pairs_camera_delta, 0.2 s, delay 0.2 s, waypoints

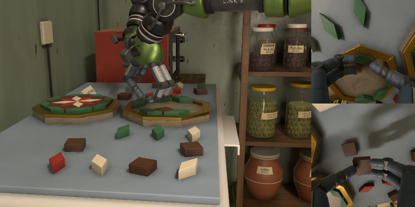R -59 -81 1165, 1 97 24, 36 -22 90, 24, tips 0 -21 129, 12 21 131, -12 21 131. L -20 -7 891, 2 97 24, -78 -14 61, 23, tips 0 20 129, 12 -20 131, -12 -20 131. Base. Camera 273, -2 -97 -24

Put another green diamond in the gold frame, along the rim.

R: position x=+22 y=+15 z=-66 rotation rx=-0.1 ry=-4.8 rz=-1.3 grip=-15 thumb thumb_x=+0 thumb_y=+5 thumb_z=-2 index index_x=+0 index_y=-3 index_z=-1 middle middle_x=+0 middle_y=-3 middle_z=-1 | L: position x=+9 y=+10 z=-41 rotation rx=-0.3 ry=-4.4 rz=-1.1 grip=+1 thumb thumb_x=+0 thumb_y=-1 thumb_z=+0 index index_x=+0 index_y=+0 index_z=+0 middle middle_x=+0 middle_y=+0 middle_z=+0 | base forward=+0 left=+0 turn_left=+0.0
